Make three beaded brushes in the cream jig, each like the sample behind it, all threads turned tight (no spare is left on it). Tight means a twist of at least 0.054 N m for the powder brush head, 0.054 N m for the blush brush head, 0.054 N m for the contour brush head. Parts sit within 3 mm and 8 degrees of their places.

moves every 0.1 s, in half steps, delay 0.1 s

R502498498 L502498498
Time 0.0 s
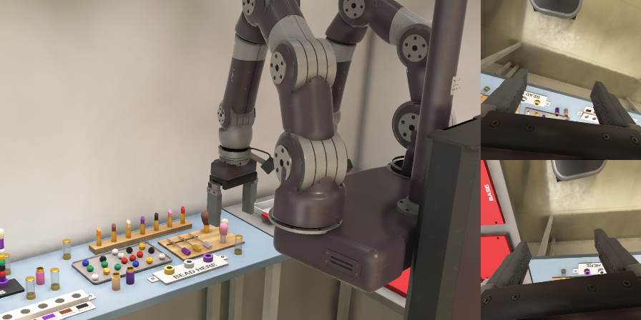C519 R549668645500600500431500428094e564543633 L499658607500600500431500428094e512538579

B503499500
B512498500
B525496500
B536494500
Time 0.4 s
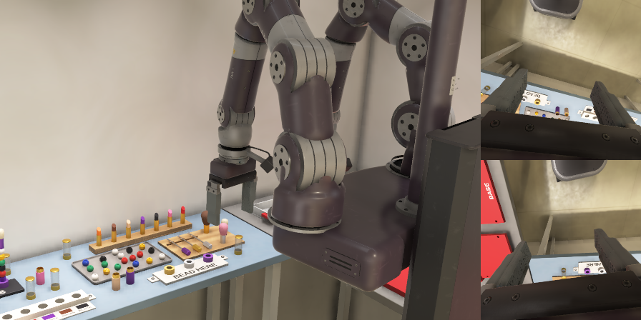C519 R548667646500600500431500428094e563543634 L498658608499600501431500428094e511538581

B546492500
B553491500
B559490500
B560490500
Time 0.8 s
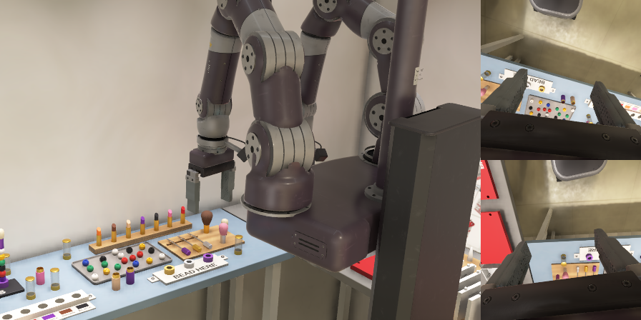C519 R534668664500600500431500428094e552543649 L485658626500600500431500428094e499538596

B559490500
B555491500
B550492500
B542493500
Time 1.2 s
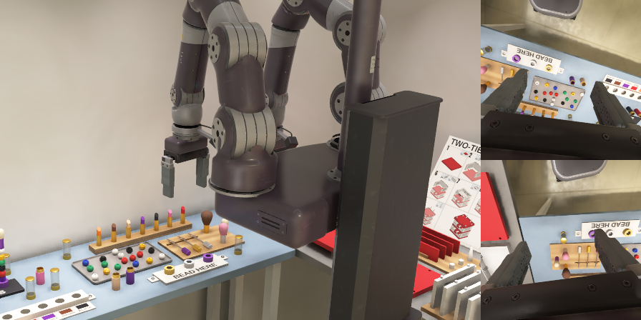C519 R519668684500600500431500428094e537543670 L470658646500600500431500428094e484537616

B532495500
B519497500
B507499500
hold
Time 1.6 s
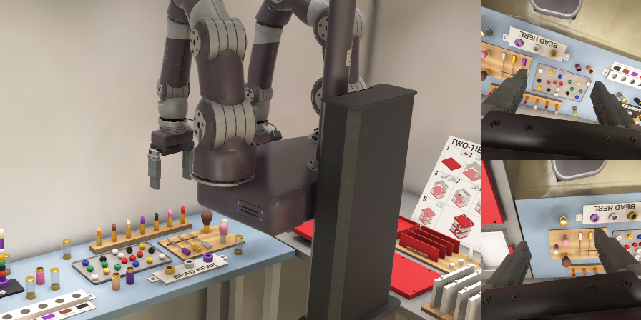C519 R512668694500600499431500428094e528543681 L462658656500600500431500428094e476537627

hold
hold
hold
hold
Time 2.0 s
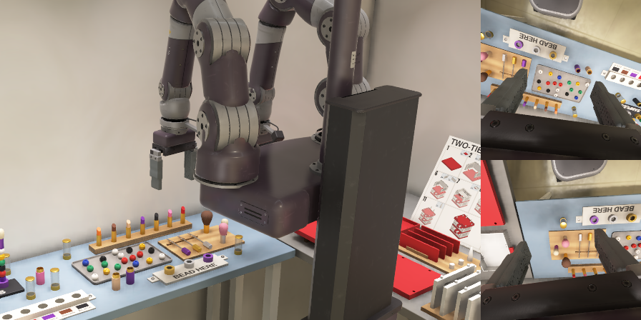C519 R513668693500600500431500428094e528543681 L463658655500600500431500428094e476537628

hold
hold
hold
hold
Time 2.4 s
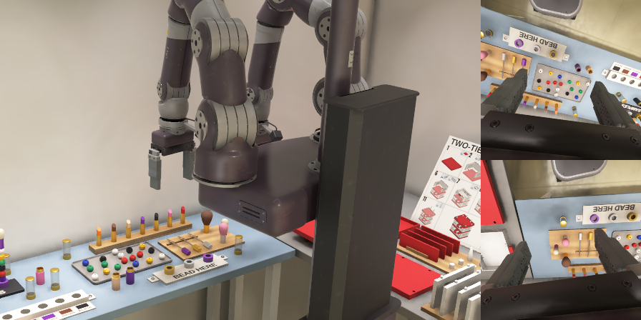C519 R512668694500600500431500428094e528543681 L463658656500600500431500428094e476537628

R500500498 L500500498
R500510500e500512500 L500510500e500512500
R500526500e500528500 L500526500e500528500
R502540498e500542502 L502540498e500542502
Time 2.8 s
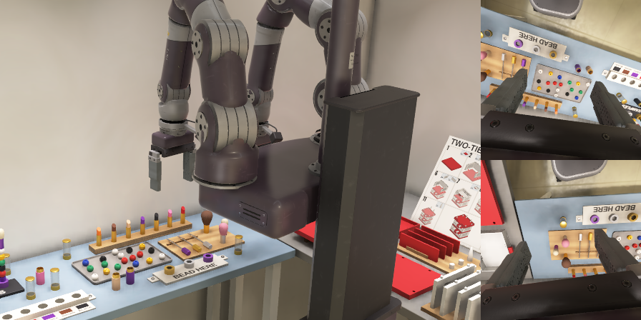C519 R513670694500600500431500428094e528544681 L463660656500600500431500428094e476538628

R502548498e496548504 L502550498e498548506
R502550498e496550504 L502550498e498548504
R500546498e498548502 L500546498e498546502
R500542498e500544500 L500542498e500542500
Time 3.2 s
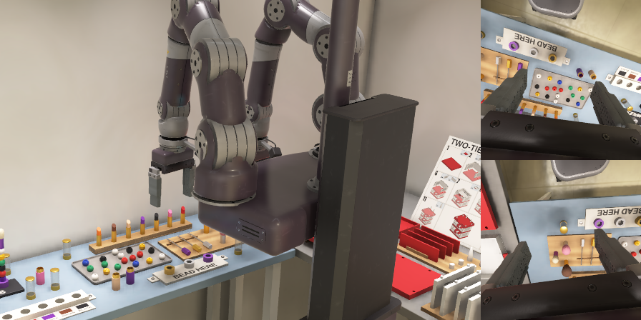C519 R513680694500600500431500428094e527554682 L463671656500600500431500428094e475548629

R502532498e506536496 L502532498e502536494
R502516498e508522494 L502516498e504524490
hold
hold
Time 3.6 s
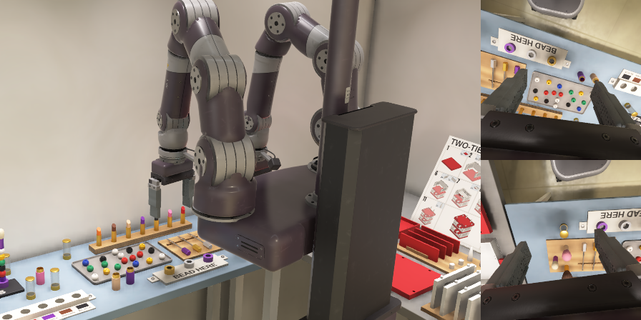C519 R512686694500600500431500428094e528561681 L463676656500600500431500428094e476556628

hold
hold
R486506502500500500460 L492490502500500500460
R468512508500502500460 L482478508500500500460
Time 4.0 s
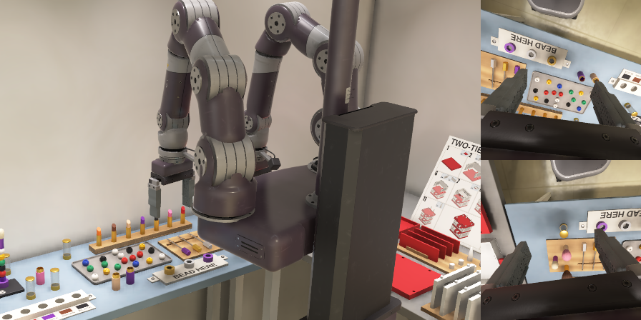C519 R512686694500600500431500428094e528561681 L462676656500600500431500428091e476556628

R442520517500504500460 L464460518500498500460
R420528523500506500465 L448446527500498500472
R406532527502508502500 L438434533500500500500
R402534529502510502500 L436432535500502500500
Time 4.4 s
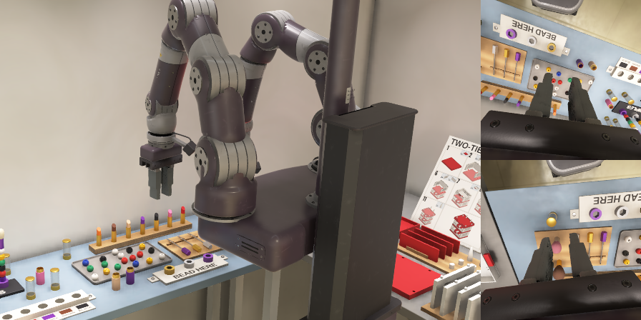C519 R499692698501600500429500430027e520567684 L454667661500600500432500427026e474553625

R402536529500512502500 L438432533
R410544527500512502500 L444438529500502500500
R424560523502512502500 L456452523
R444572517502508502500 L472470514500502502500
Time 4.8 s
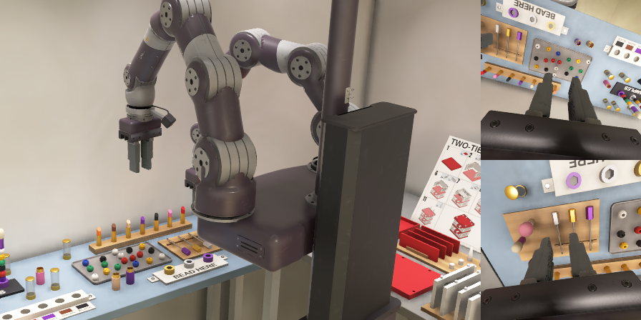C519 R478701704501600500423500436027e508579687 L441653668501600500431501428026e471551622

R468562510500504502500 L488486506
R488544504
R500520500 L504498498
R502506498
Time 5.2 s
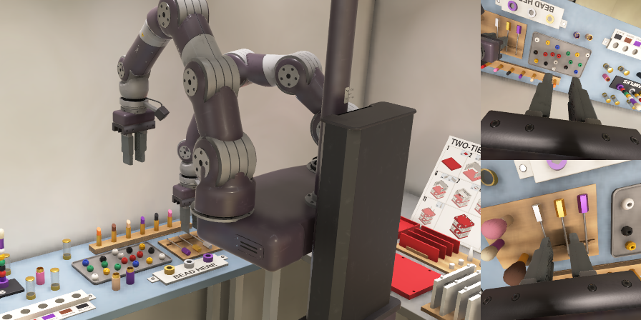C519 R472713706501600499421500439027e501593690 L438651669500600500430500428026e470551622

hold
hold
hold
hold
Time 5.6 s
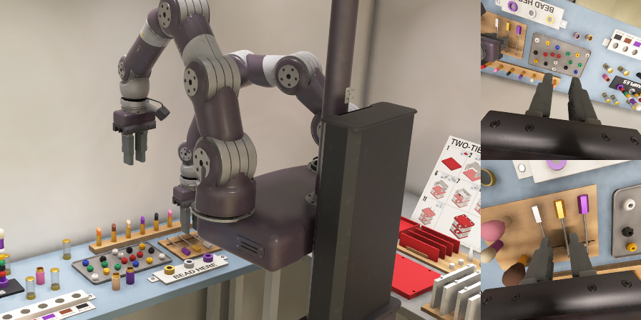C519 R472713706500600500421500439027e501593690 L438651669500600500430500428026e470551622

hold
R504496498 L504498498
hold
hold
hold
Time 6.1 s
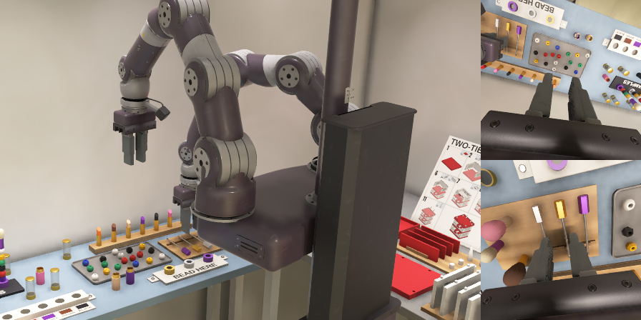C519 R473713706500600500421500439027e501593690 L438651669500600500430500428026e470551622

R500510494
R500522490
R500532486
R500536486502498502500
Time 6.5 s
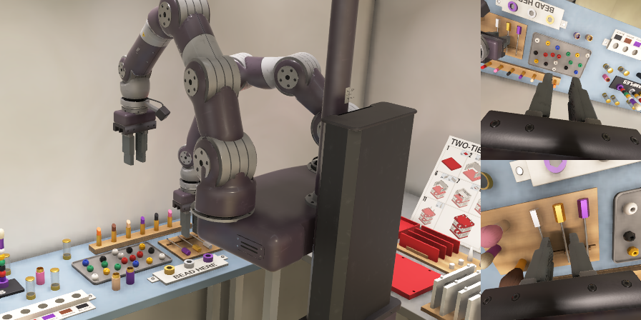C519 R473716704500600500421500439027e500595690 L438651669500600500430500428026e470551622

R502534490
R502524496 L502498498
R502510498
R502502498
